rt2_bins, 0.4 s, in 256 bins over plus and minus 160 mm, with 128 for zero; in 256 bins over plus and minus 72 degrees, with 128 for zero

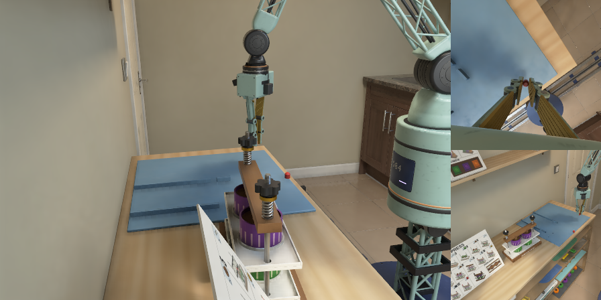R 635 -152 92, 0 -3 -100, -72 -69 2, 17. Camera 957 1106 486, -16 -93 -32, -98 17 -3

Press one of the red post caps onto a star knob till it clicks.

0 140 199 152 128 128 128 242
